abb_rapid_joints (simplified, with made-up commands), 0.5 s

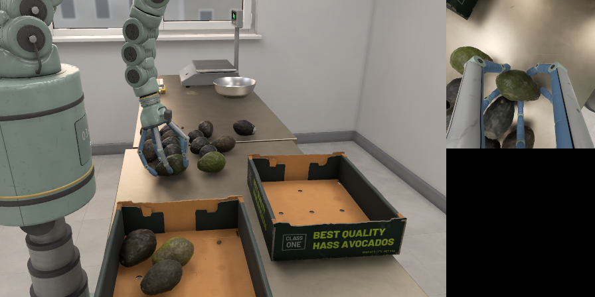R joints -34 19 14 35 -135 14 -5, 359 79 30, 25 -21 -94, -85 41 -32, 80, tips 0 -47 191, 31 -10 191, 31 42 191, -24 33 191, -48 -15 191. Torso joints 257. Camera 349 -975 534, 14 91 -39, 99 -16 0
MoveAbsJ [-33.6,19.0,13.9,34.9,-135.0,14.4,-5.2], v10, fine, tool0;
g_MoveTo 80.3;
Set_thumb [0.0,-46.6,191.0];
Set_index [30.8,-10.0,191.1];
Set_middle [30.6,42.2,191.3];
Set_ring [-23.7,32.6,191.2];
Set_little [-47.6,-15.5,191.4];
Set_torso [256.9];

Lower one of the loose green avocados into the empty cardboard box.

MoveAbsJ [-33.1,18.2,13.1,35.2,-132.9,14.1,-5.9], v10, fine, tool0;
g_MoveTo 63.3;
Set_thumb [0.0,-36.7,190.2];
Set_index [17.2,-5.1,187.8];
Set_middle [22.3,30.0,189.7];
Set_ring [-14.2,19.4,188.2];
Set_little [-32.4,-10.7,189.6];
